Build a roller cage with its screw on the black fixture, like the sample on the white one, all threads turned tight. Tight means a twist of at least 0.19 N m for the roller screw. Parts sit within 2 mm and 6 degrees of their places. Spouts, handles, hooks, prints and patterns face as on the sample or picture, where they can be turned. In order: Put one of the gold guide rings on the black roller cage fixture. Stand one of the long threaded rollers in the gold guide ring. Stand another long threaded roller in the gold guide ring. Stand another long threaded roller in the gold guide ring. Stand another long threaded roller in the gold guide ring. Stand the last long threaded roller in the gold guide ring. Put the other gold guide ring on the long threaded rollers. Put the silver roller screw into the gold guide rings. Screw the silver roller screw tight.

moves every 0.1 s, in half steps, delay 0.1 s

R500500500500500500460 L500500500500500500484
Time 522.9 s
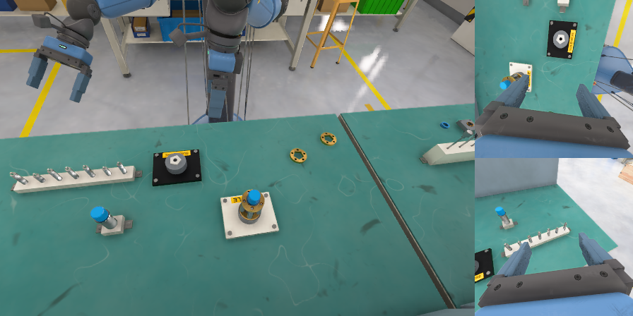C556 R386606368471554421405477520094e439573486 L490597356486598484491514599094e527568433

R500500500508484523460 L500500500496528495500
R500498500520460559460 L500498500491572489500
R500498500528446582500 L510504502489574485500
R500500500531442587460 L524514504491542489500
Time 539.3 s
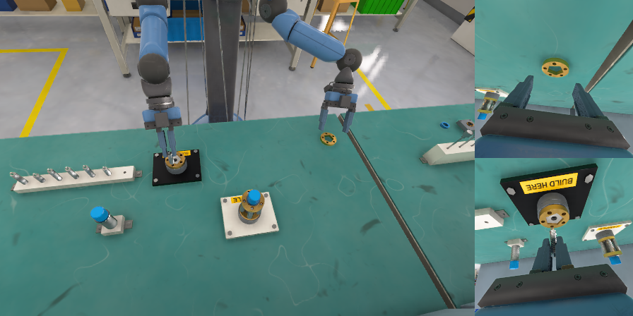C556 R459637344514577438598500522013e435583458 L595648385496580440600500493078e535584466

hold
hold
R500504500499500498500
R501508502
R501512502
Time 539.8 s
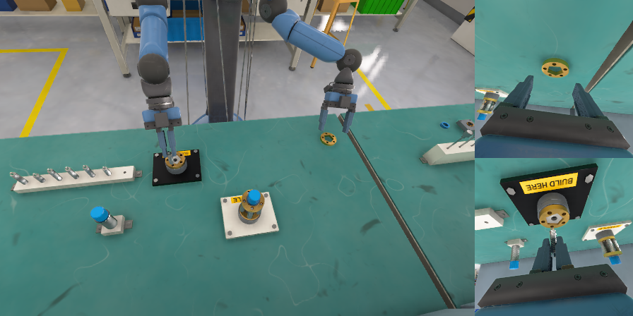C556 R459637344514577438598500522013e435583458 L595649385496580440600500493078e535584466

R501514502502500499500
R500510500
R501506502
R501502502 L501500502
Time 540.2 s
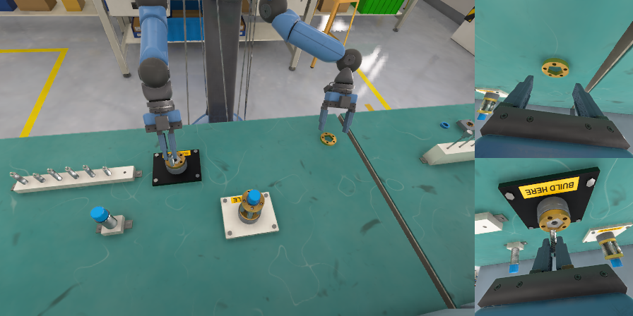C556 R459640344514577438598499522013e436582458 L595649385496580440600500493078e535584466

hold
hold
hold
R500502500500500500513
hold
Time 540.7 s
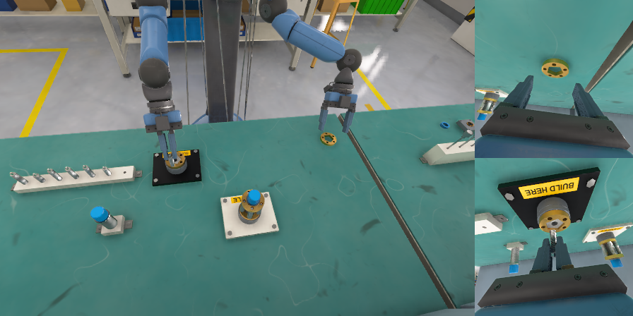C556 R459640344514577438598499521013e436582458 L595649385496580440600500493078e535584466

hold
hold
R500500500
hold
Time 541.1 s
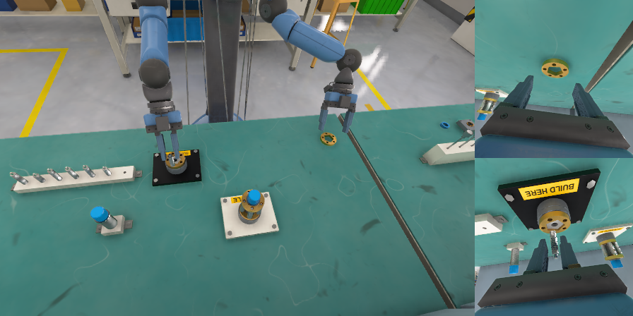C556 R459640344514577438598499522026e436583458 L595649385496580440600500493078e535584466

R498496510
R494488525
R472486530500504500500
R442490522500512500500
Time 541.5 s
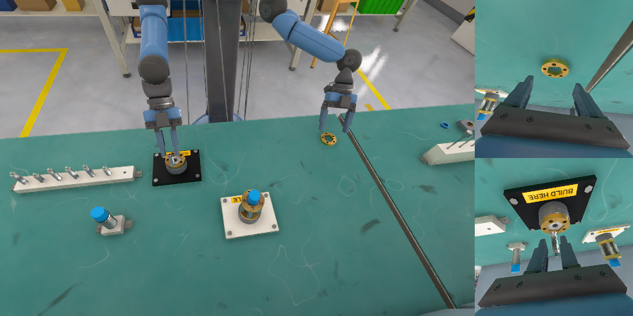C556 R458639347514577438598499521026e435583461 L595649385496580440600500493078e535584466

R416496510500518500500
R403502496500522500500
R398506487500524500500
R397506486498526501500
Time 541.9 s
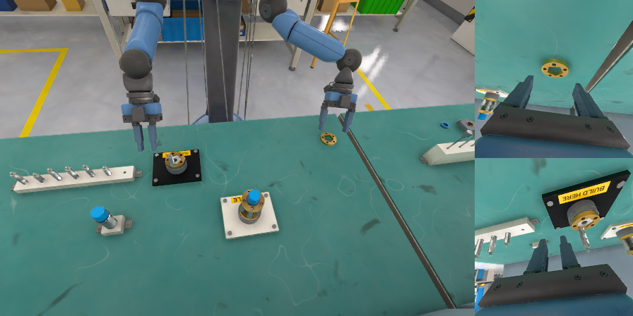C556 R439638349505577437600499507026e433583465 L595649385496580440600500493078e535584466

R395506486499526503500
R396506488501526502500
R399508487500524500500
R406510481498524501500
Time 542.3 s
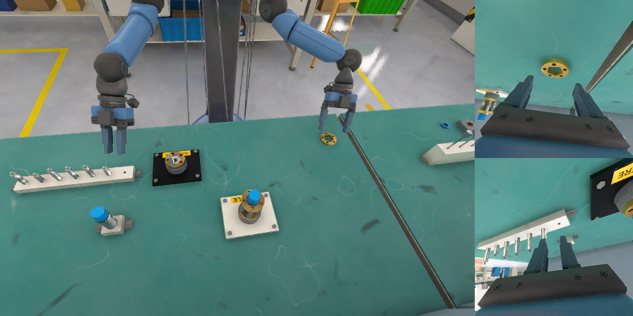C556 R416640346493577437599499488026e431583462 L595649385496580440600500493078e535584466

R424516478499518503500
R451524470501510502500
R474528468
R490524474 L500500500
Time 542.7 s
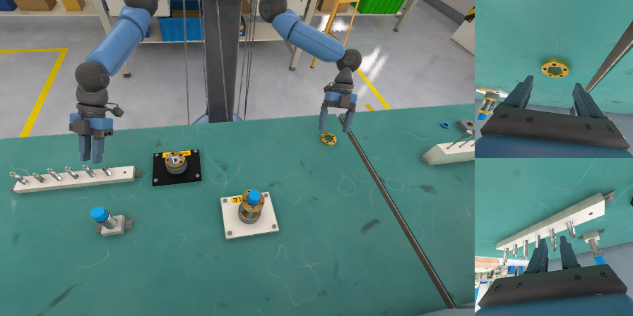C556 R401645340486577438597500477026e428582454 L595649385496580440600500493078e535584466

R496516482
R498506492
R499502498
R500500500
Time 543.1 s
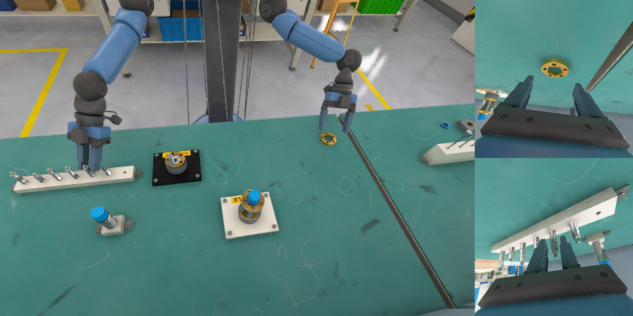C556 R400648337485577438597500477026e427580448 L595649385496580440600500493078e535584466

hold
hold
hold
R500500500500500500485
hold
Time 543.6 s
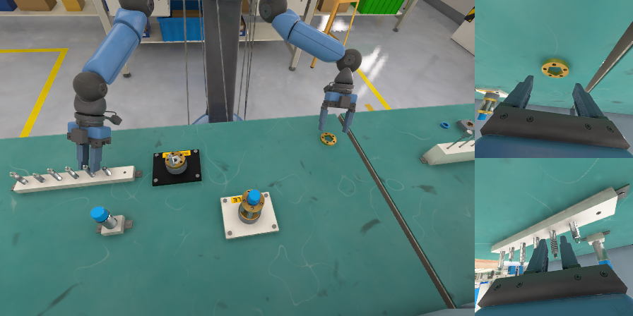C556 R400648337485577438597500477026e427580448 L595649385496580440600500493078e535584466

hold
hold
R502490504
R502472510
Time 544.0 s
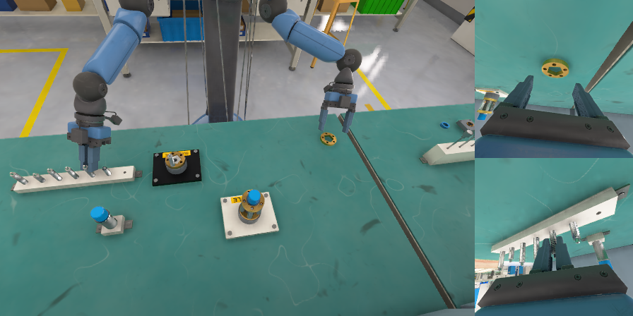C556 R400648337485577438597500477013e427580448 L595649385496580440600500493078e535584466

R517466527
R542474553500502500500
R570482556
R592484537498502501500
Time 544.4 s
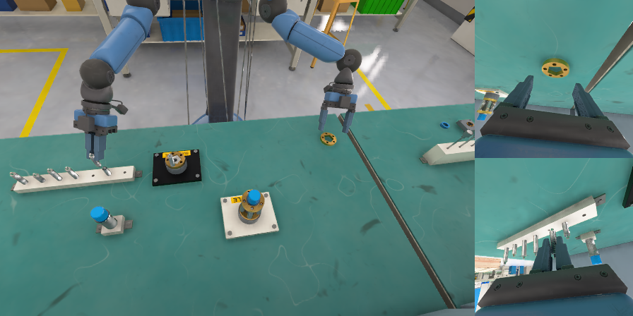C556 R407642345485577438597500476013e429582456 L595649385496580440600500493078e535584466

R605484518
R608486510500502500500
R606486506
R607484508499502498500
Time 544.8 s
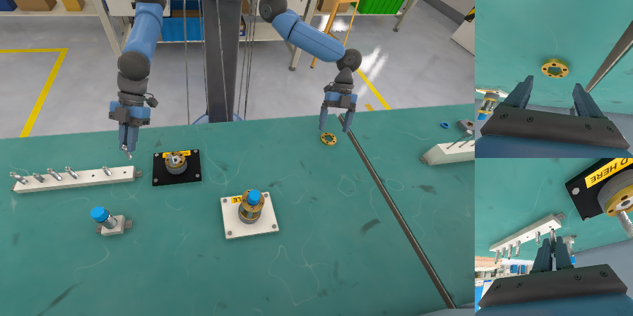C556 R430638349483577438597500474013e433583464 L595649385496580440600500493078e535584466

R607482508499502498500
R608484510500502500500
R604486505502502499500
R598490497
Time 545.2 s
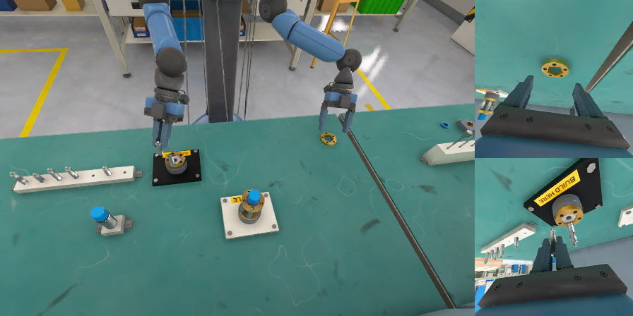C556 R456634351482577438596500472013e437583461 L595649385496580440600500493078e535584466

R571500487500502500500
R530512480
R504516480
R498510490
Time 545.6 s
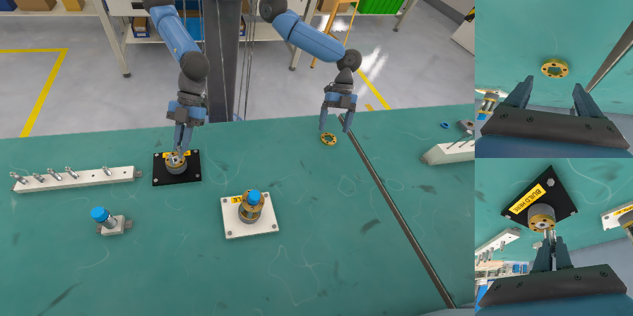C556 R466636347481576438596500471013e441582455 L595649385496580440600500493078e535584466

R498502496
hold
hold
hold
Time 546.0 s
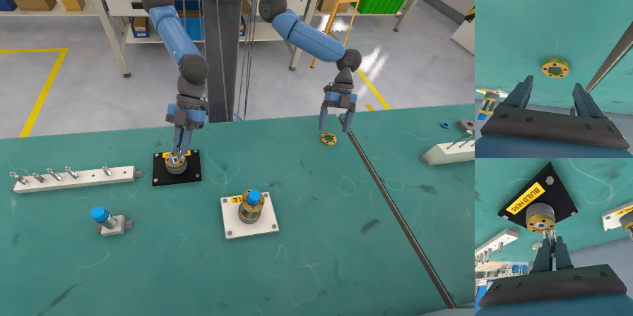C556 R465637346481577438596500471013e442581454 L595649385496580440600500493078e535584466

R500504500
R498510501
R498512501
R498512501
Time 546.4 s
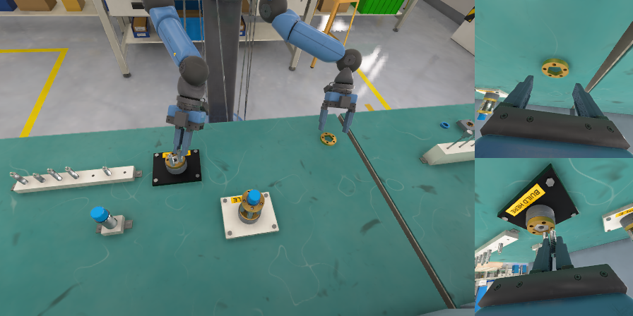C556 R465639346481577438596500471013e442581454 L595649385496580440600500493078e535584466

R501510502
R500506500
R500502500
hold
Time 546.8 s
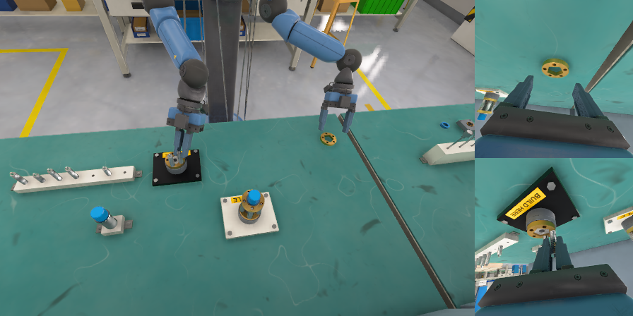C556 R465640346481576438596500471013e442581454 L595649385496580440600500493078e535584466

hold
R500502500502500499513
hold
R501502502500500500500
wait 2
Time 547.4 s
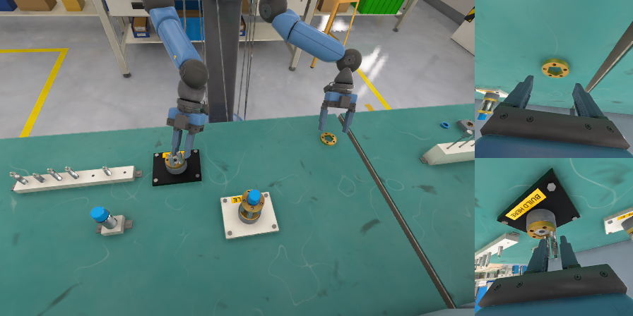C556 R465641347482577439596500471026e442581453 L595649385496580440600500493078e535584466

hold
R502496510
R507492525
R498488538
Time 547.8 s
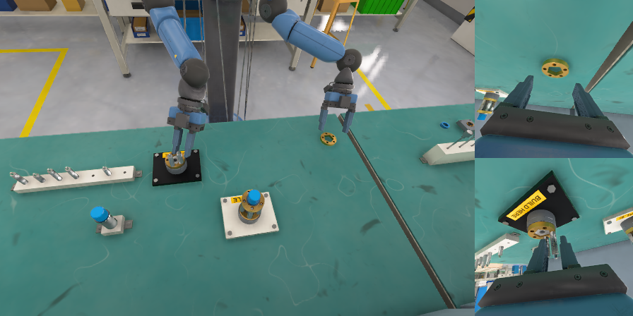C556 R466640348482577439596500471026e442581454 L595649385496580440600500493078e535584466

R479488545500498500500
R451496531500496500500
R420504503500494500500
R403508485500492500500
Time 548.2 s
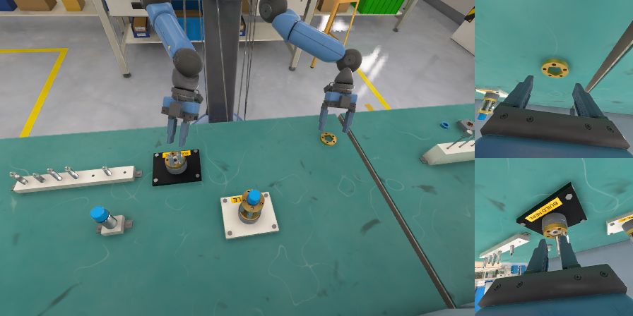C556 R459639356483577438596500474026e437583463 L595649385496580440600500493078e535584466

R399510480500492500500
R400510479498494501500
R401510481498494501500
R399508482498494501500
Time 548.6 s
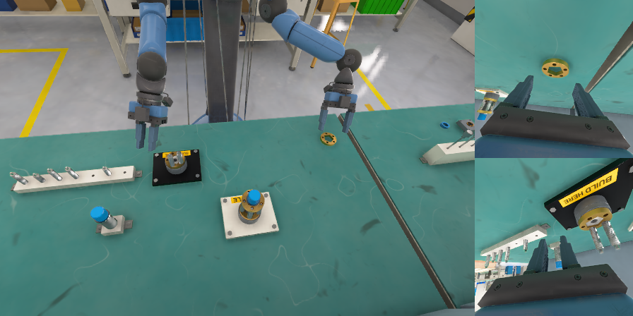C556 R433641351487577437598500480026e433584466 L595649385496580440600500493078e535584466

R399508482500492500500
R401510481500492500500
R400510479499494503500
R399510480499494503500
